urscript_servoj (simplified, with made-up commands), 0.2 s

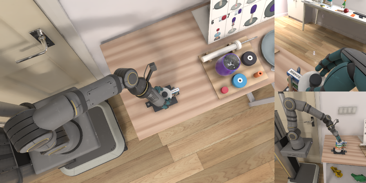R joints -5 3 6 119 124 -46 -38, 500 -15 952, 51 11 -85, 13 -99 -5, 34, tips 12 15 104, 18 62 105, 3 62 105. Torso joints 467. Base. Camera 349 -93 1819, 7 15 -99, 92 -39 0
servoj([-0.0945, 0.0463, 0.1133, 2.0850, 2.1681, -0.8101, -0.6630])
rq_move(146)
set_thumb([0.012, 0.015, 0.104])
set_index([0.018, 0.062, 0.105])
set_middle([0.003, 0.062, 0.105])
set_torso([0.467])
set_base([0.000, 0.000, 0.0000])

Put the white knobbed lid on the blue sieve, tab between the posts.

rq_move(125)
set_thumb([0.013, 0.013, 0.104])
set_index([0.018, 0.066, 0.105])
set_middle([0.003, 0.066, 0.105])
set_base([0.000, 0.000, 0.0001])
